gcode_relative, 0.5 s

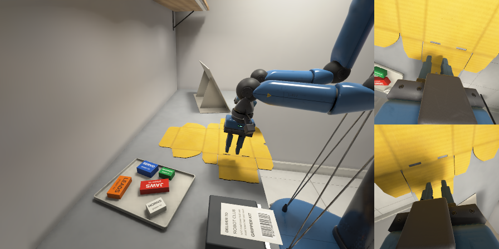R 501 -189 48, 36 0 -93, 93 0 36, 25. L 531 114 52, 12 0 -99, -99 -1 -12, 27. Base. Camera 595 693 423, 16 -89 -44, -98 -18 0

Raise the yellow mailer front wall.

T1 G91 G1 X-88.0 Y70.2 Z-1.4 A0.0 B-14.6 C-0.3 S59.6
T2 G91 G1 X-27.4 Y-68.1 Z-14.3 A-0.1 B6.2 C-0.5 S51.9
